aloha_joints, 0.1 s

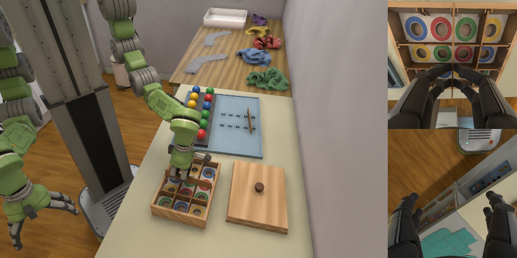R joints 14 -21 72 62 119 149 15, 459 -294 147, 0 0 -100, 0 100 0, 126, tips 18 -74 147, 18 74 147, -18 74 147, -18 -74 147. L joints -9 5 51 47 133 135 -97, 538 111 96, -7 -5 -100, 55 -84 0, 0, tips 18 6 145, 18 -6 145, -18 -5 145, -18 7 145. Torso joints 803. Base. Camera 958 -186 784, -56 48 -67, 64 77 0
[-0.154, 0.085, 0.885, 0.821, 2.326, 2.352, -1.696, 0.00, 0.018, 0.006, 0.145, 0.018, -0.006, 0.145, -0.018, -0.005, 0.145, -0.018, 0.007, 0.145, 0.249, -0.360, 1.250, 1.083, 2.080, 2.597, 0.260, 1.00, 0.018, -0.074, 0.147, 0.018, 0.074, 0.147, -0.018, 0.074, 0.147, -0.018, -0.074, 0.147, 0.803, 0.000, 0.000, 0.000]

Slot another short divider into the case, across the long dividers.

[-0.160, 0.076, 0.872, 0.843, 2.333, 2.320, -1.672, 0.00, 0.019, -0.024, 0.124, 0.018, 0.036, 0.111, -0.018, 0.037, 0.111, -0.018, -0.035, 0.112, 0.249, -0.360, 1.250, 1.083, 2.080, 2.598, 0.260, 1.00, 0.018, -0.074, 0.147, 0.018, 0.074, 0.147, -0.018, 0.074, 0.147, -0.018, -0.074, 0.147, 0.803, 0.000, 0.000, 0.000]
